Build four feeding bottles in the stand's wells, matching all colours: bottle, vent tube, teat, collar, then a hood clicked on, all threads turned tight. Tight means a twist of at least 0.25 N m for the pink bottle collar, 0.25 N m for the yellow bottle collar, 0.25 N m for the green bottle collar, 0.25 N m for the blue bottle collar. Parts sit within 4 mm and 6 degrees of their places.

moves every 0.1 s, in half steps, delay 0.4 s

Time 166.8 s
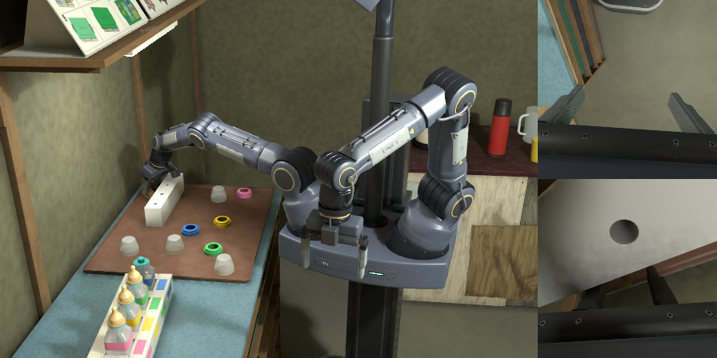C524 R385741755464591522447500415050e450657685 L533680526500600500593500464110e596593563

R502498500500500500478
hold
hold
hold
hold
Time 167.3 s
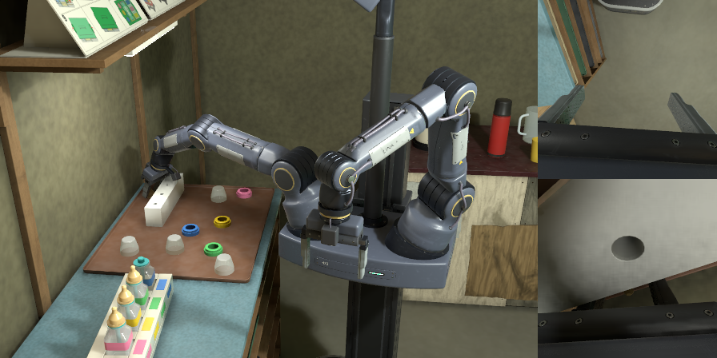C524 R386743755464591522447500415050e451658685 L533680526500600500593500464110e596593563

hold
hold
R502496500500500500497
R502488498
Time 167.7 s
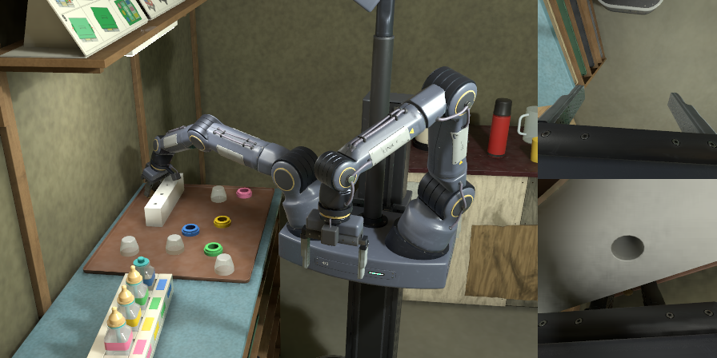C524 R386743755464591522447500415031e451658685 L533680526500600500593500464110e596593563

R501468496
R502448490
R507430465500496500500
R514426435500494500500
R517432412500492500500
R517444400500490500500
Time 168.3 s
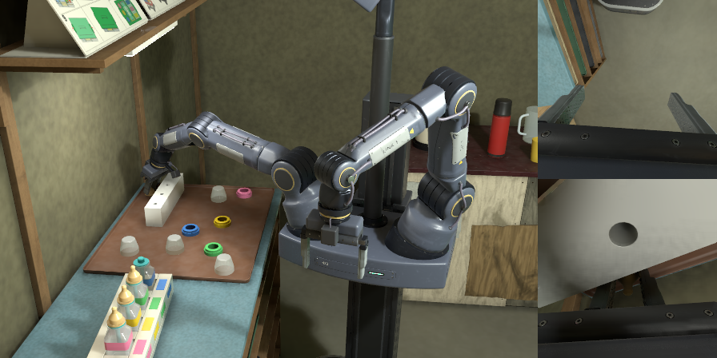C524 R386739755464591522447500415031e450656685 L533680526500600500593500464110e596593563

R518456394500490500500
R520462392498490500500
R520468392498488498500
R520470392500488498500
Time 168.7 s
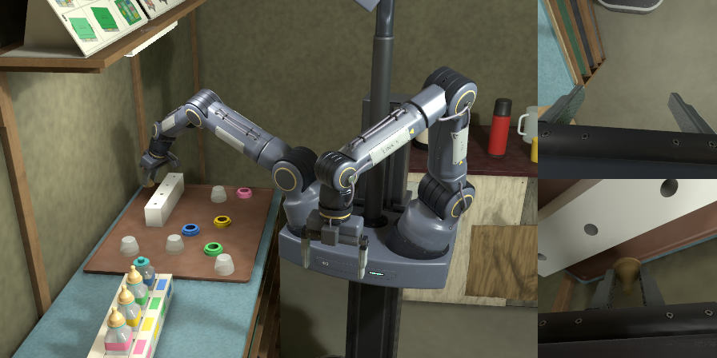C524 R388725740463590521451500413031e451636675 L533680525500600500593500464110e596593563

R520474392500490500500
R519476388500490500500
R520478392500490500500
R520480390498488500500
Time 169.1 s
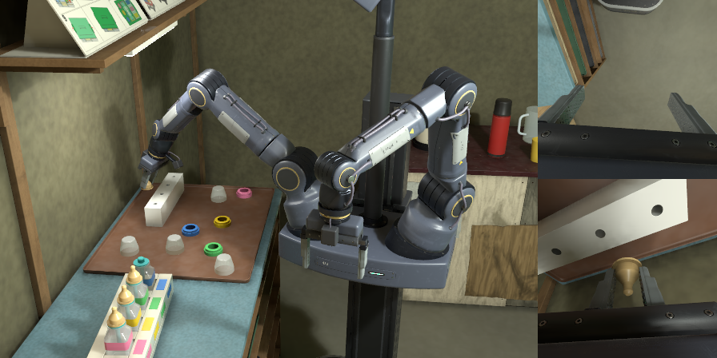C524 R392717717461590518458500409031e456617663 L533680525500600500593500464110e595593563

R520480390498488498500
R520482390500490498500
R520482390500490500500
R520482390498490500500
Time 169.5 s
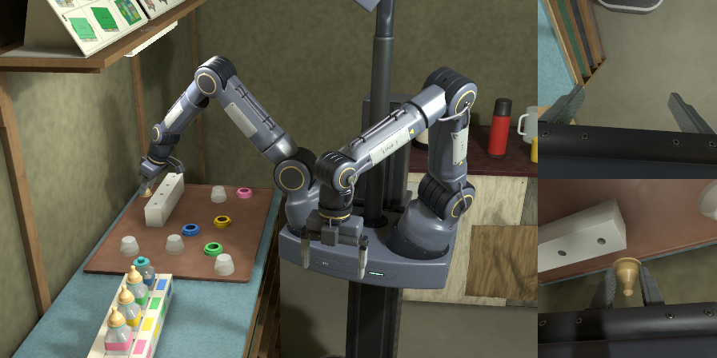C524 R396712693460590515465500406031e463606652 L533680525500600500593500464110e596593563

R519482388500488500500
R520482390500488500500
R520482390498490500500
R521482388498490500500
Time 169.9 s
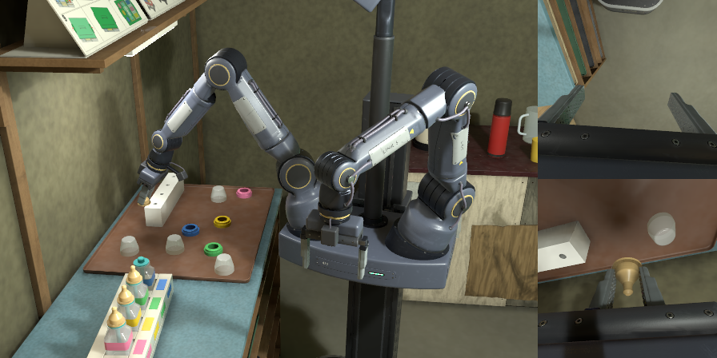C524 R399709672459590512472500404031e471598643 L533680525500600500593500464110e595593563

R521482384500488500500
R519482388500490500500e524490458
R519482388500490500500e523492454
R521480384500488500500e523494454
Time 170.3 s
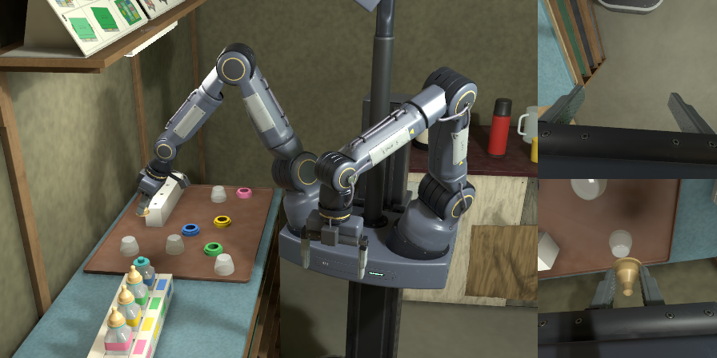C524 R404705645458590508481500402031e478593636 L533680525500600500593500464110e595593563

R523482385498488500500e523496452
R521486388498490500500e520500448
R520498390500492500500
R521512398500492500500
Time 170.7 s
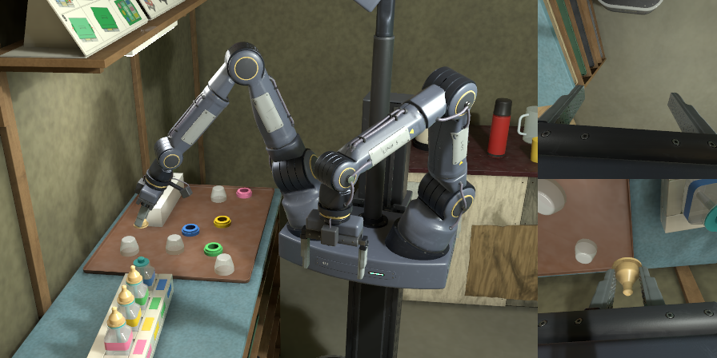C524 R407702624458590506487500401031e484591627 L533680525500600500593500464110e595593563

R515530439
R507540477
R502528500
hold
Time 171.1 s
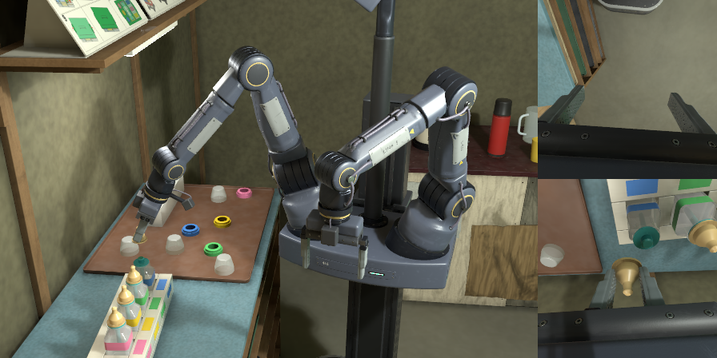C524 R411701597457590502495501400031e488591615 L533680525500600500593500464110e595593563

R502498502
hold
hold
R502502502
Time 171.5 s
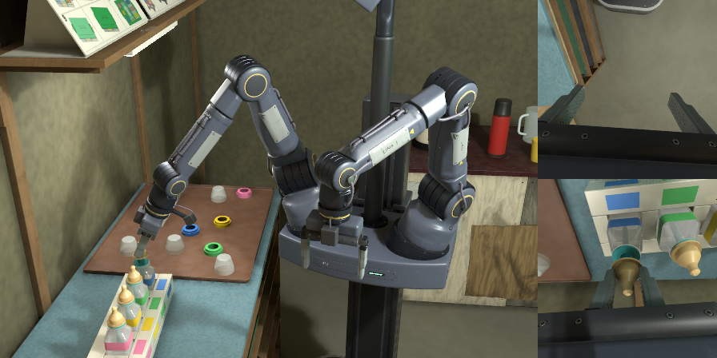C524 R412707592457590502497500400031e487595606 L533680525500600500593500464110e596593563

R502508502
R502514502
R502514500
R504516499
R502514502
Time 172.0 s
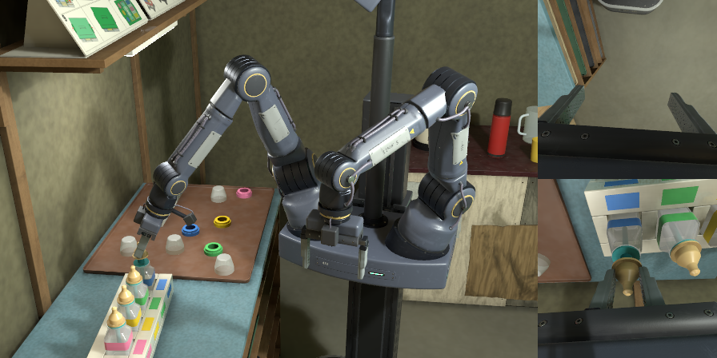C524 R412707592457590501497500400031e486595606 L533680525500600500593500464110e596593563

R502508502
hold
hold
hold
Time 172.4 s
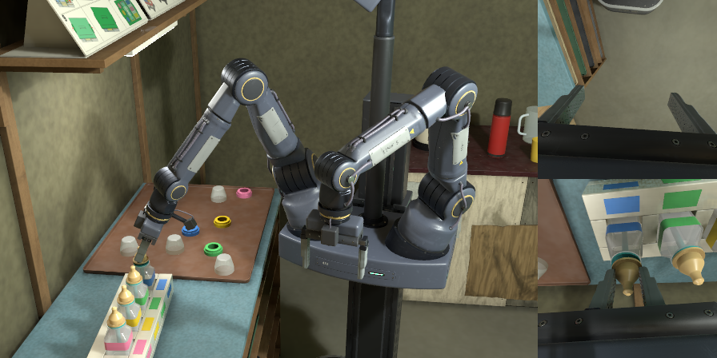C524 R412711591457590501497500400031e485596604 L533680525500600500593500464110e596593563

R504498501500500500520
hold
hold
hold
hold
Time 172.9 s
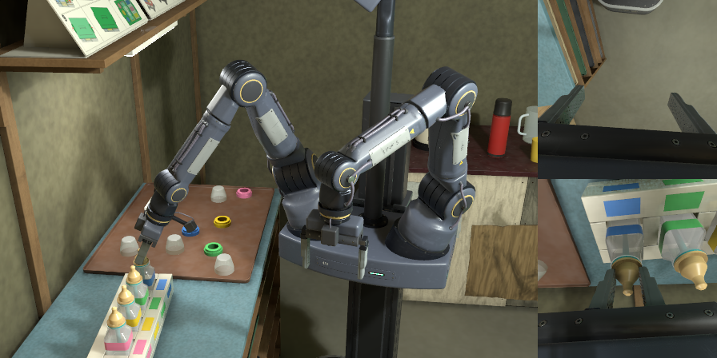C524 R412712591457590501497500400031e484597603 L533680525500600500593500464110e595593563

hold
R502494502
R502474502
R501450504
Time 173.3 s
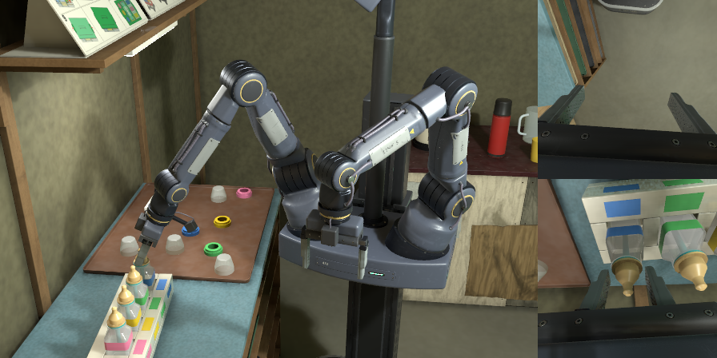C524 R413712591457590501497500400046e484597603 L533680525500600500593500464110e595593563

R494426517500496498500
R487416536499492496522
R475436564499488494500
R468468586501484494500
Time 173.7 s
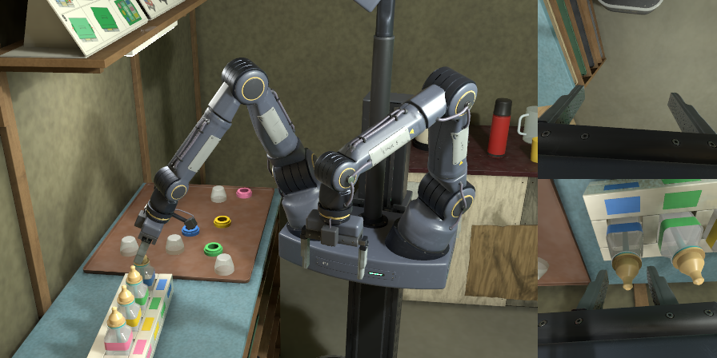C524 R413710592457590501497500400051e485596605 L533680525500600500593500464110e596593563

R473496599501482494500
R487514603501482492500
R506522604501482492500
R520522606503480493500
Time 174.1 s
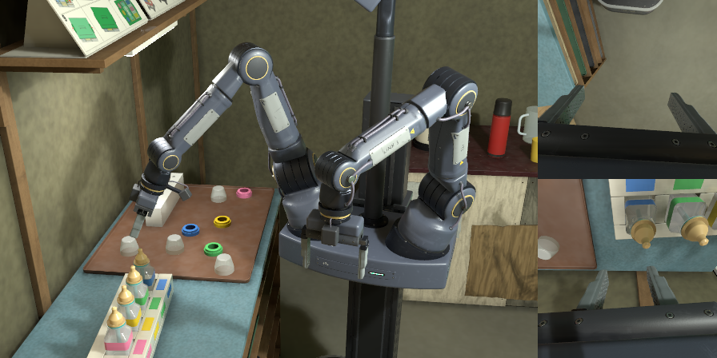C524 R410695599460592499502499400051e488590622 L533680525500600500593500464110e596593563

R532522604503480493500
R538522602503480493500
R544524601503480491500
R546522600503482491500
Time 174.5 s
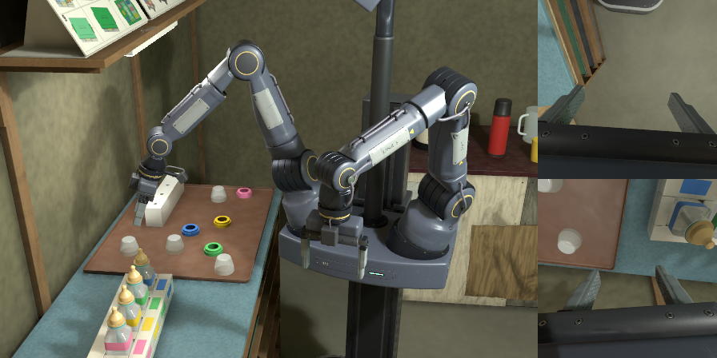C524 R406697621466594494516499401073e484590635 L533680525500600500593500464110e595593563

R546522600503482493500
R550522602503480493500
R551522597505480493500
R551522599505480493500
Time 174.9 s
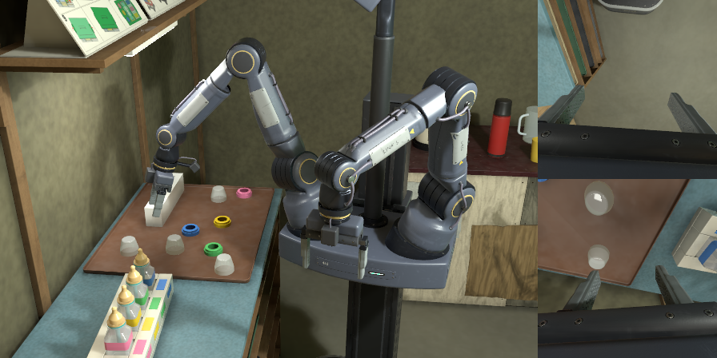C524 R413702642472596491530500404073e485590640 L533680525500600500593500464110e595593563

R553522599505480493500
R553522599505480493500
R555522597505480493500
R557520597505480493500
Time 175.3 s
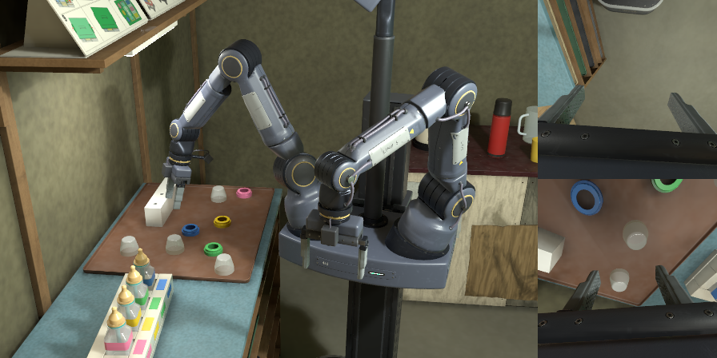C524 R425708666479597490544500410073e480592641 L533680525500600500593500464110e595593563

R557520597505480493500
R555522599505482493500
R555522597505482493500e456548545
R555520595505482495500e465548550
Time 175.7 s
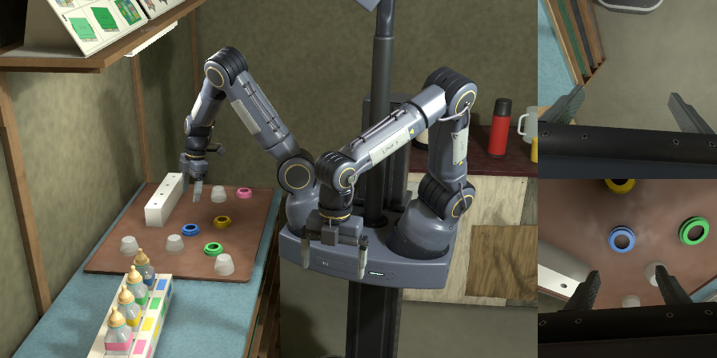C524 R436713687485598490556500417073e471598644 L533680525500600500593500464110e595593563

R557522597507480495500
R557522597507480495500
R553520595505482495500
R553520597505482495500
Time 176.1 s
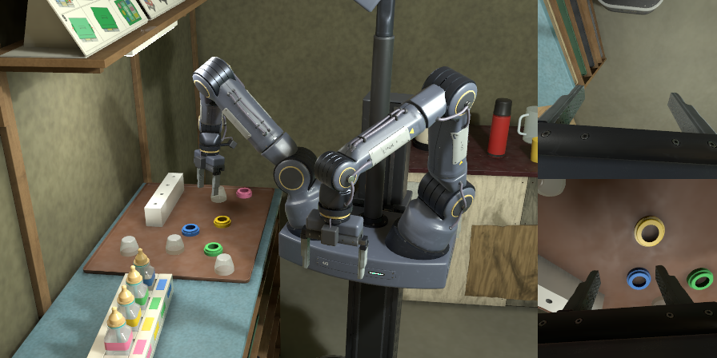C524 R447718707492599492567499426073e462607652 L533680525500600500593500464110e595593563

R555522597507482495500
R555524597508482497500
R552530591506486497500e508556568
R547536582506490497500e510560563
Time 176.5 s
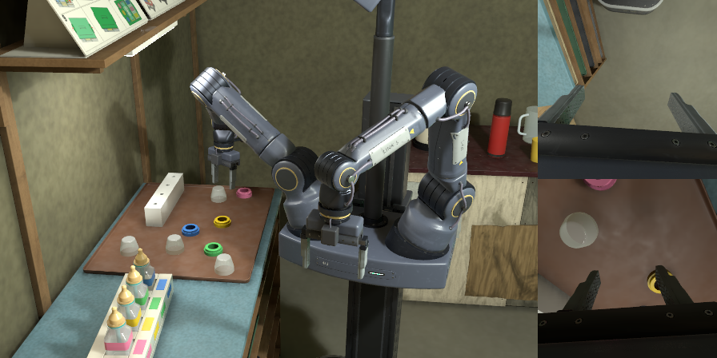C524 R459722728496600495577500436073e458617666 L533680526500600500593500464110e595593563

R533540560504494499500
R519538533
R508524513
hold
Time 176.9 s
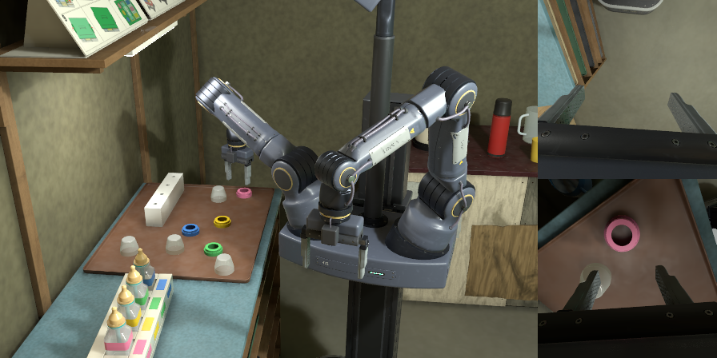C524 R470729748500600499584499446073e459629681 L533680526500600500593500464110e595593563

R502498500
hold
R502502500
R500520500
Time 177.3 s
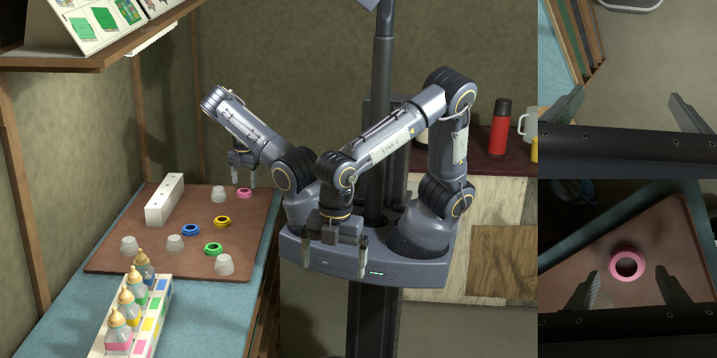C524 R473736755500600499585500447073e461637689 L533680526500600500593500464110e595593563

R500538500
R500542500
R500534500
R502520500
R502506500
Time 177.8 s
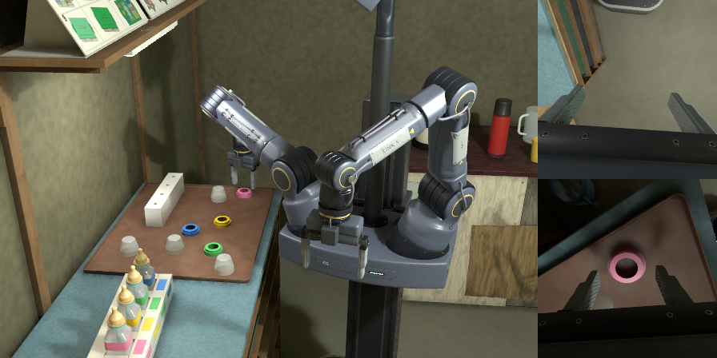C524 R473736755500600500585500447073e461638690 L533680526500600500593500464110e595593563

hold
hold
hold
hold
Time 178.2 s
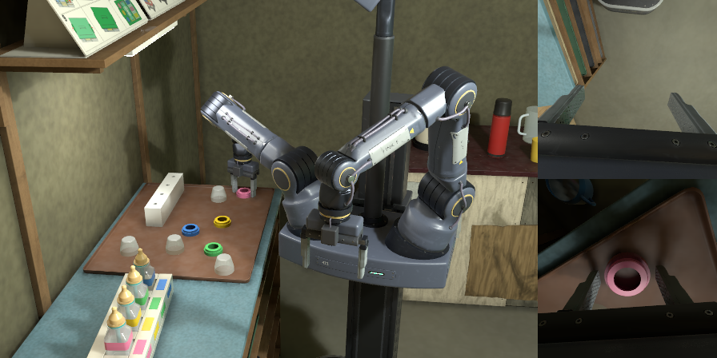C524 R473745755500600500585500447073e461642692 L533680526500600500593500464110e595593563

hold
R502498498
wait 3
R500500500500500500474
hold
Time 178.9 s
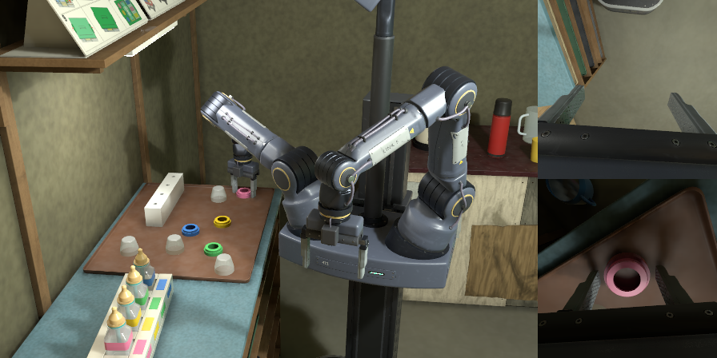C524 R473745755500600500585500447073e461642692 L533680526500600500593500464110e595593563

R502498500
hold
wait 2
R499488496
R498466488500498500500
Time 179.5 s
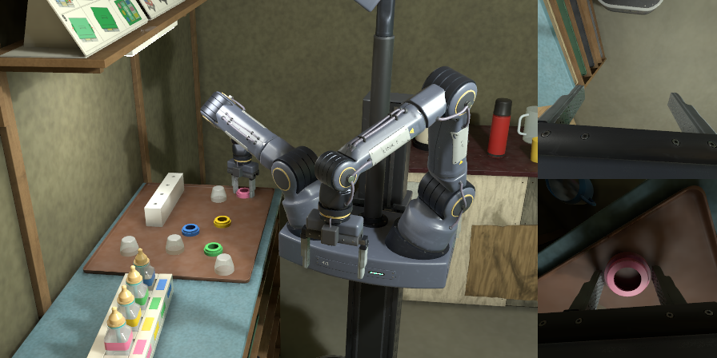C524 R473745755500600500585500447063e461642692 L533680526500600500593500464110e595593563

R492452463502494500500
R483452428500490498500e479440439
R475462405500482498500e479436426
R472468395500472500500e488432423
